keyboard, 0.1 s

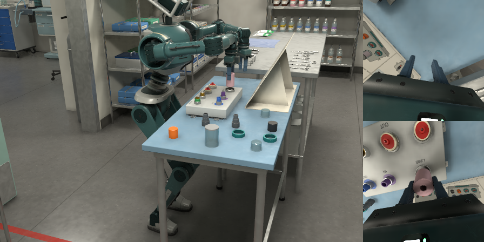R 249 591 2024, 0 100 0, 38 0 93, 44. L 351 614 2268, 0 100 -1, -39 1 92, 43. Base. Camera 728, -1 38 92, 100 3 0

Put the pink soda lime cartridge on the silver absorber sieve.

R> f1 s1 x5
